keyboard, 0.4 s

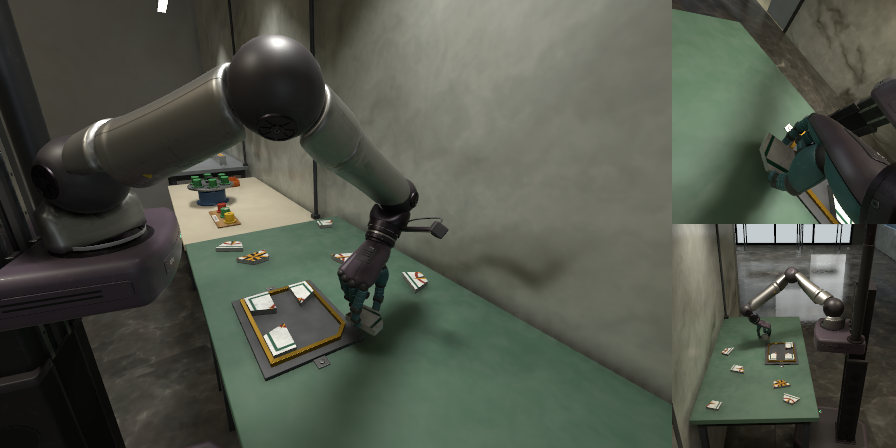R 59 366 488, 0 100 -1, -65 -1 -76, 29, tips 15 16 124, 14 75 125, 6 44 63, -10 42 56, -22 42 51. Base. Camera 425, 0 35 94, 100 0 0

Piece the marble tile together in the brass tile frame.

> a58 f15 w18 e14 x15
